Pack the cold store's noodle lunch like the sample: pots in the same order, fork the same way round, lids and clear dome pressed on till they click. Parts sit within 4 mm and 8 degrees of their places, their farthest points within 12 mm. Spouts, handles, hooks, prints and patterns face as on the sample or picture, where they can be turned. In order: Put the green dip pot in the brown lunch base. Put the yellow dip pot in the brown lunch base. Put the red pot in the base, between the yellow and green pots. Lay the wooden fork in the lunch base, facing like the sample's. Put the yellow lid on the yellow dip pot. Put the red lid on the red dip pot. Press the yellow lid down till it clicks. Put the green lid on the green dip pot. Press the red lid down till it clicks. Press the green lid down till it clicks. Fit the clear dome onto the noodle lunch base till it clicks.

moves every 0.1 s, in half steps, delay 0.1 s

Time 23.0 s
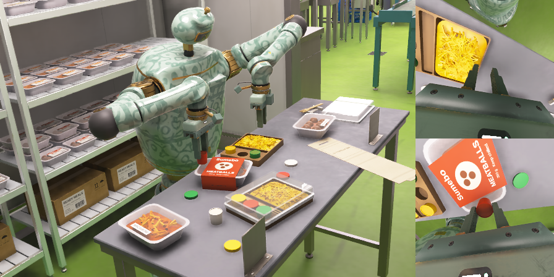C523 R484662597499600500448499415035e419618568 L540668669500600500538500592029e580589725

R577498569 L572500578502468499500
R577496569502502499500 L572498578502470499500
R576496567 L572498578502470499500
R572498565500502500500 L571498577502468499500e489562613
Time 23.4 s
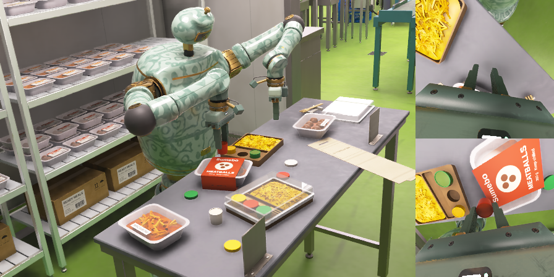C523 R501661612499600500447499415035e445617568 L556668686500600500515500599029e581593752

R561506556 L571498577502468499500e482574605
R547516542 L572500578502470499500e472570595
R527520524 L572498578502470499500e465564583
R510516510 L571498577502468499500e463564572
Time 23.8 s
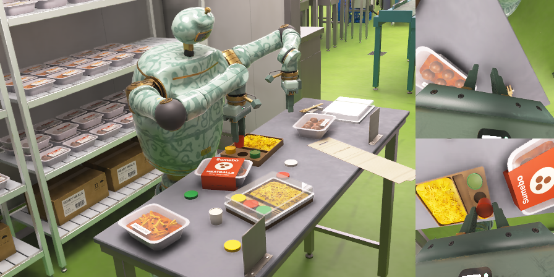C523 R515663624499600499446499416035e465617574 L572668704499600500492500600029e577608776

R501508502 L571498577502468499500
R500502500502500499500 L573498577503468497500
L572498578503468497500
L573498580502468499500
